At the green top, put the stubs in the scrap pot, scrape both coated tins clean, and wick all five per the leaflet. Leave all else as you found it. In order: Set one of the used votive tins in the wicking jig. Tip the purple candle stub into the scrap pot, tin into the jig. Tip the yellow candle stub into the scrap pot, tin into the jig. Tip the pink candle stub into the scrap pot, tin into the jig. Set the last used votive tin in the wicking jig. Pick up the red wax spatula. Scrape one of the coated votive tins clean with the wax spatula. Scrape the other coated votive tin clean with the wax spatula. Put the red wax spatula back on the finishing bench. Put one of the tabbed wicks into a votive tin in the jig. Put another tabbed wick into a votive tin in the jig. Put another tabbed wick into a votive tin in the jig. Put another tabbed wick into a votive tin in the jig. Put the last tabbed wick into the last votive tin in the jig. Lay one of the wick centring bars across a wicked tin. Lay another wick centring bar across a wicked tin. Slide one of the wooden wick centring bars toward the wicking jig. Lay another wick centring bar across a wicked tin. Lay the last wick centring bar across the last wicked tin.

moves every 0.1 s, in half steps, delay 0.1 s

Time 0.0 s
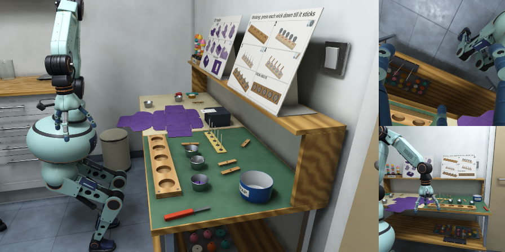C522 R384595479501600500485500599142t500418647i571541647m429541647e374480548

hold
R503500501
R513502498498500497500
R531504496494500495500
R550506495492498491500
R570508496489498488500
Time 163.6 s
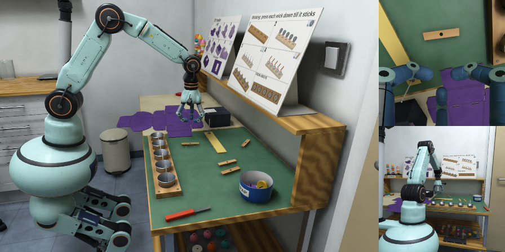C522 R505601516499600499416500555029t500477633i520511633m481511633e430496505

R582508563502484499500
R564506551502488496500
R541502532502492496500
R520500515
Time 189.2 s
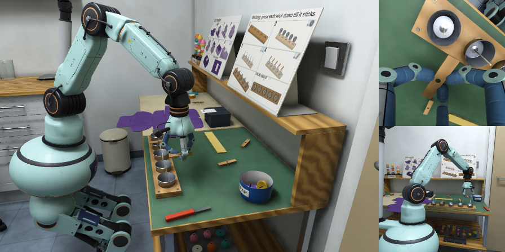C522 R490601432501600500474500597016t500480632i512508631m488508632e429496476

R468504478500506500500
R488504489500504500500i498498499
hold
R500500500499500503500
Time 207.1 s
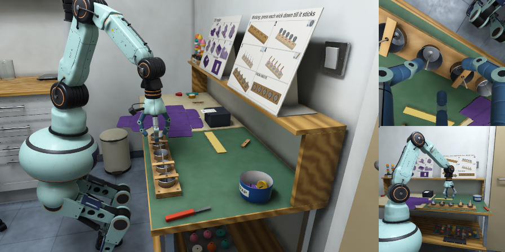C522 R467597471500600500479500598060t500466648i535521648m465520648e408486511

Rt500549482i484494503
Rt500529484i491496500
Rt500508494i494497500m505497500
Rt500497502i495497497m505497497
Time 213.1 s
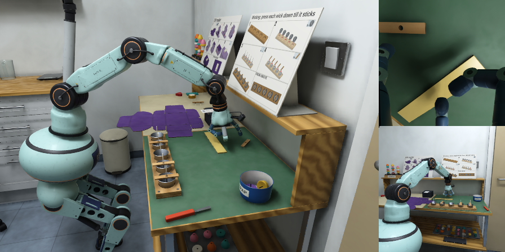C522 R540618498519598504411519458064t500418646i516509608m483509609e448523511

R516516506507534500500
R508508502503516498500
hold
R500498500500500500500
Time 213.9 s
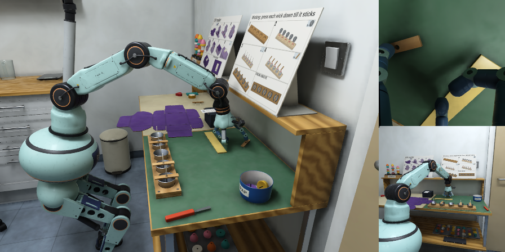C522 R543621499520598504404521479064t500418646i516509608m483509609e451528511

R502514499
R502514499
R500514500
R498512501
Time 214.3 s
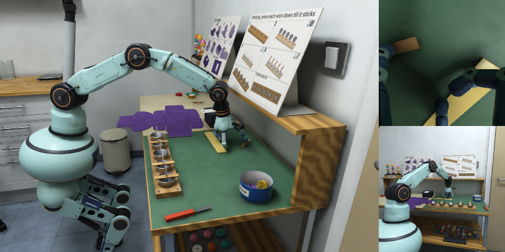C522 R543624498520598504404521479064t500418646i516509608m483509609e451529511

hold
Rt500502501
hold
hold
R498504497
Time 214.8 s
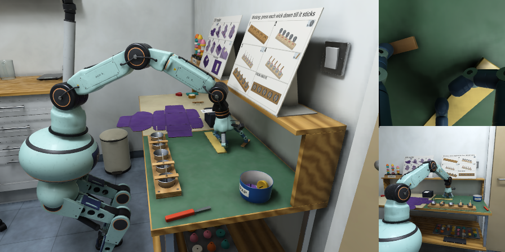C522 R543624498521598505405522479065t500416646i516509608m483509609e451529511

R493504490
R485502481t500503501
R478502474
R471502469
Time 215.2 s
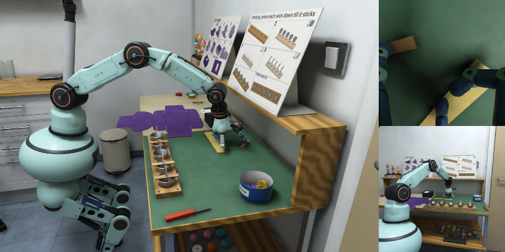C522 R541624496521598505405522479065t500416646i516509608m483509609e451527510

R467502462
R466502460
R466502460
R467502459
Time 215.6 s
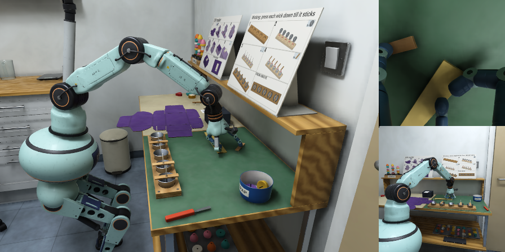C522 R534624488521598505405522479065t500416646i516509608m483509609e447523507

R466502458
R466502460
R467502462
R467502462
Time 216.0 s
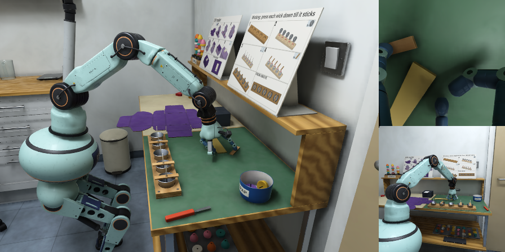C522 R527624479521598505405522479065t500416646i516509608m483509609e444519503

R467502459
R467502459
R467502459
R466502460
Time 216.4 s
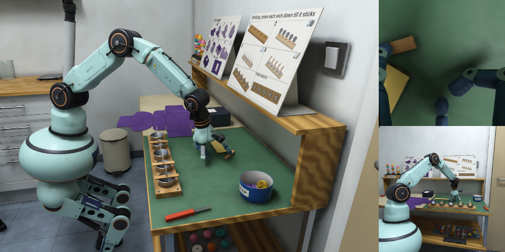C522 R519625471521598505405522479065t500416645i516509608m483509609e441516500

R466502460
R467502462
R468502461
R467502459
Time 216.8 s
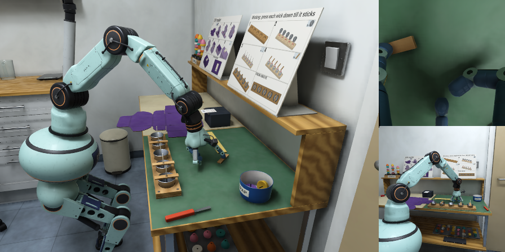C522 R512625463521598505405522479065t500416645i516509608m483509609e438513496

R467502459
R470502463
R474502469
R481502479
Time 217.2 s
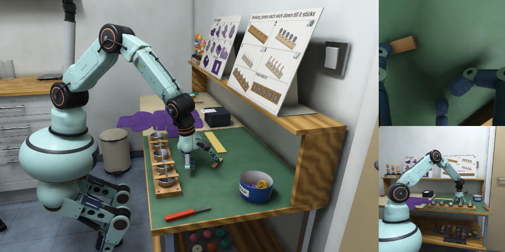C522 R505624454521598505405521479065t500416645i516509608m483509609e435512492

R488502486
R494502492
hold
hold
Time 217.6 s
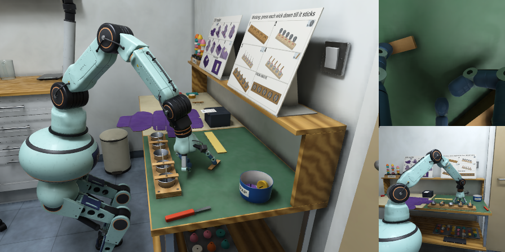C522 R503625452521598505405521479065t500416645i516509608m483509609e434511491

hold
R500494500
R499482503
R496466519498498501500t500502501
R491454540500494500500
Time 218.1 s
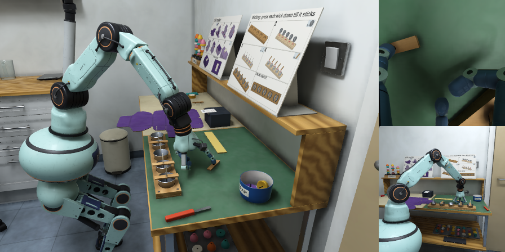C522 R503622452520598504405521479063t500419647i516509608m483509609e434510491

R480448567501490502500
R471446588499488503500
R466446599498486501500
R467448600501486502500
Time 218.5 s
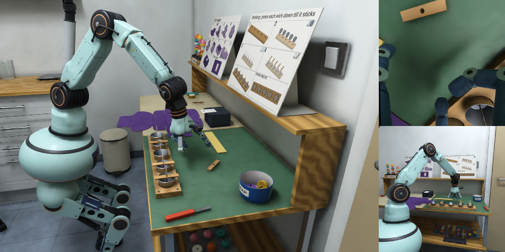C522 R498611468520598505406520471063t500419647i516509608m483509609e427500501

R472454604501484502500
R477460608501484502500
R483474613501484502500
R492488617501484502500
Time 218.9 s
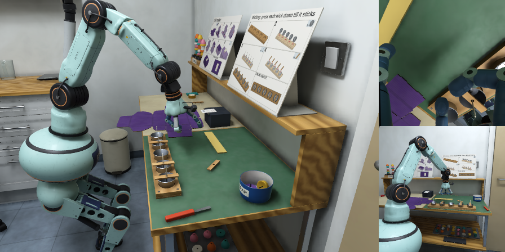C522 R492601491519598507410520461063t500418647i516509608m483509609e416490513

R499496619501486502500
R502498620501486502500
R502500620501484502500
R502500620501484502500
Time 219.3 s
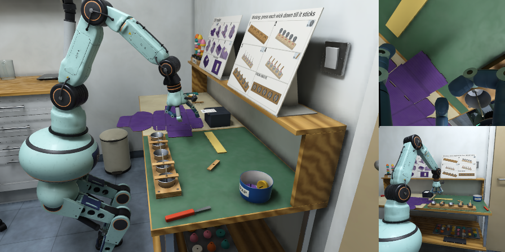C522 R492600517517598508415519451063t500418647i516509608m483509609e412488521

R502500620503486501500
R501500623503486501500
R502500620503484501500
R501500618503484501500
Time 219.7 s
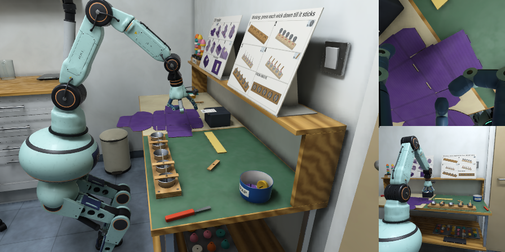C522 R492600544515598510421518442063t500418647i516509608m483509609e412488527

R502500620503484501500
R502500620502486499500
R501502618502486499500
R502500620503484501500
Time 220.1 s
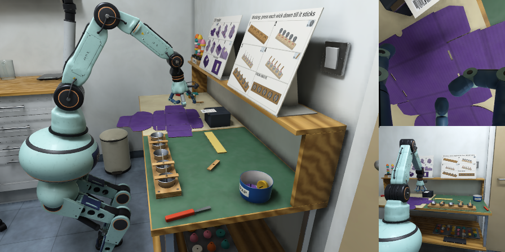C522 R492600570514598512428519433063t500418647i516509608m483509609e415491535

R502500620503484501500
R502502620502484499500
R505510618502486499500
R513518615502486499500
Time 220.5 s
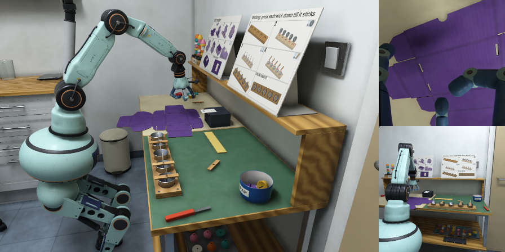C522 R493601596512598514437519425063t500418647i516509608m483509609e420496545

R520532610503486501500
R527544607503484501500
R532552607503484498500
R534552603503486498500
